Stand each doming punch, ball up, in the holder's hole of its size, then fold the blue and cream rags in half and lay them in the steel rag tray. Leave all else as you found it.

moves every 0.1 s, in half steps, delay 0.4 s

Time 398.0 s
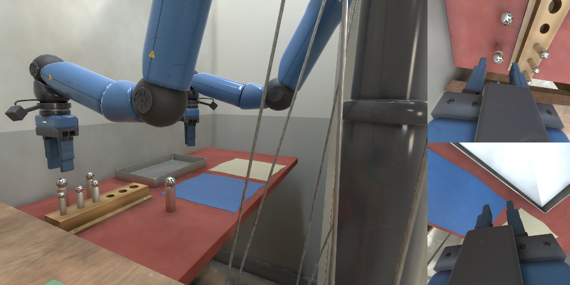C509 R478538472500600500471500596029e548493436 L405541399500600500587500451044e475498364

L499554497
L499564497
L501554498
L500536500500500500472
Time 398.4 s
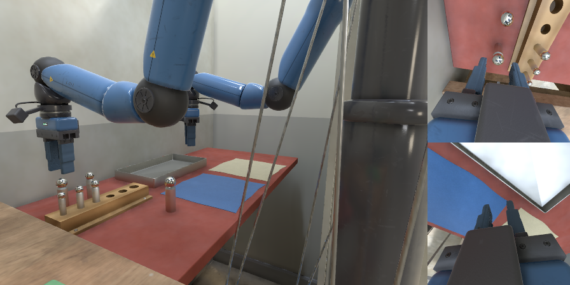C509 R478538472500600500471500596029e548493436 L405543399500600500587500451044e475498364

L500520500
hold
L500500500
hold
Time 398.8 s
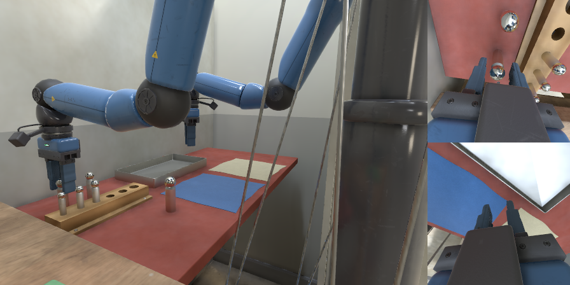C509 R478538472500600500471500596029e548493436 L405555398501600500587499451044e476498363

hold
hold
hold
L506484502
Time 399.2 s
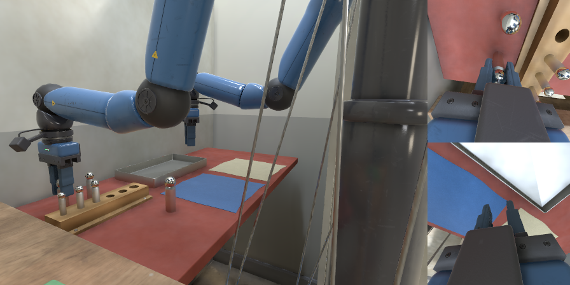C509 R478538472500600500471500596029e548493436 L405557398500600500587499451025e476498363

L516466505
L541452517
L570442528
L586444533
L592452535
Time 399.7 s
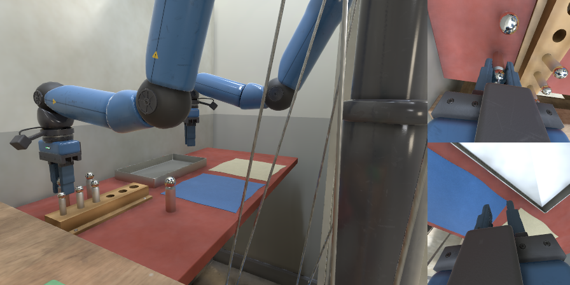C509 R478538472500600500471500596029e548493436 L406555398500600500587500451025e477498363

L596470535
L592490535
L563512524
L530524512
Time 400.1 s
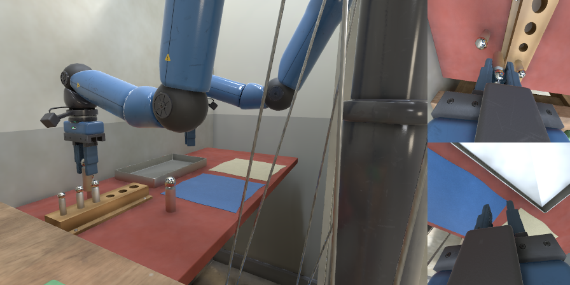C509 R478538472500600500471500596029e548493436 L421543405500600500587500451025e484500361

L510518504
hold
hold
hold
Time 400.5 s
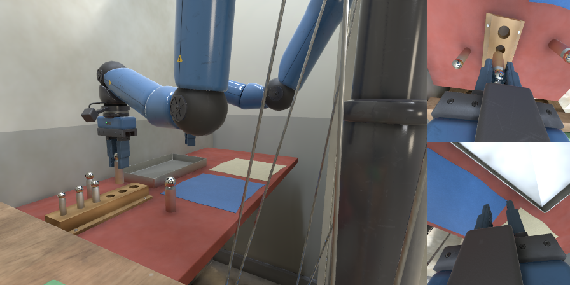C509 R478538472500600500471500596029e548493436 L437543411500600500587500451025e493501357

L502498501
hold
L502502501
L503510499
L504516498
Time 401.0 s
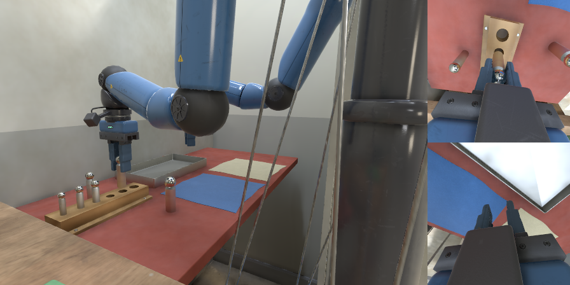C509 R478538472500600500471500596029e548493436 L437545411501600500587499451025e493501356

L503516499
L502516501
L500522500
L500526500
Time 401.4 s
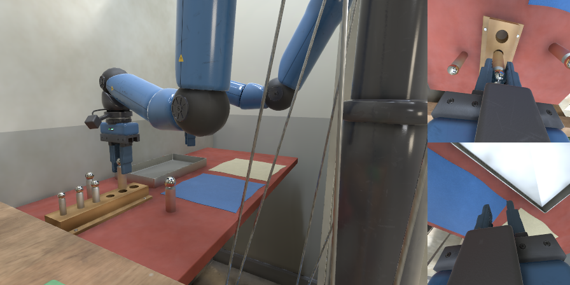C509 R478538472500600500471500596029e548493436 L438547411501600500587499451025e494501356

L501524498
L500516500
hold
hold
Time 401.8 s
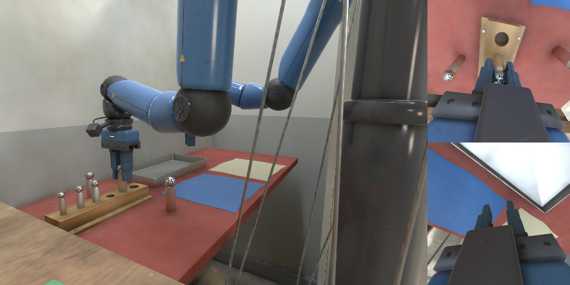C509 R478538472500600500471500596029e548493436 L438552411501600500587499451025e494501355

hold
hold
L500500500500500500515
hold
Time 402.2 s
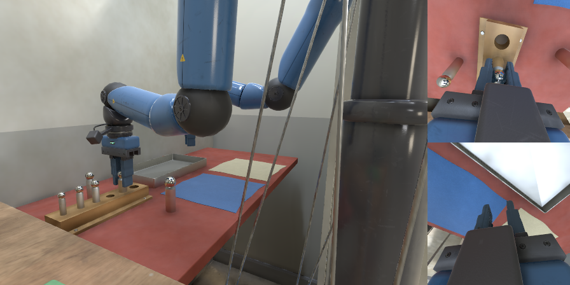C509 R478538472500600500471500596029e548493436 L438555411501600500587499451025e494501355

hold
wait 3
L501498498
L501484498
L500466500
